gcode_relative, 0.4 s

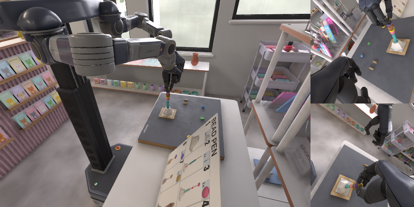R 452 19 190, -3 -17 -98, 16 97 -18, 8, tips 14 36 124, 24 59 125, 6 58 125, -10 42 56, -22 41 51. L 447 234 166, 0 0 -100, -82 57 0, 18, tips 17 -24 106, 17 -70 108, 6 -43 74, -10 -40 66, -22 -39 60. Base. Camera 602 -642 577, -26 78 -58, 96 29 -4

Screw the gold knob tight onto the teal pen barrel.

T1 G91 G1 X-0.3 Y0.7 Z0.0 A0.0 B0.1 C-36.4 S0.0
T1 M100 (thumb) 0.2 -1.5 0.3
T1 M100 (middle) 0.2 1.3 0.0
T1 M100 (ring) -0.2 1.1 -0.1
T2 G91 G1 X0.0 Y0.0 Z0.0 A0.0 B0.0 C0.0 S17.9
